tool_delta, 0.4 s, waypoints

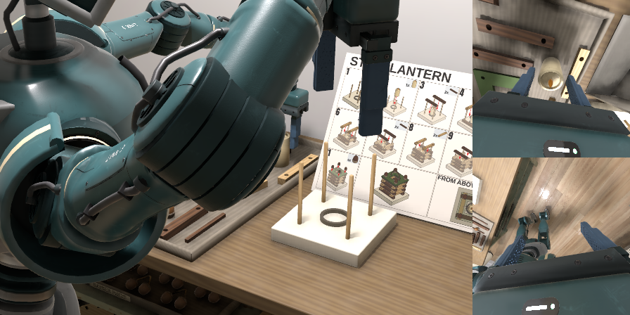R 106 293 728, 0 100 0, 26 0 -96, 110. L 92 731 1587, -1 100 0, 81 1 -58, 62. Base. Camera 799, 0 44 90, 100 1 0

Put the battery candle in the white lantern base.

R500500500 L500500500500500500445 B500500500
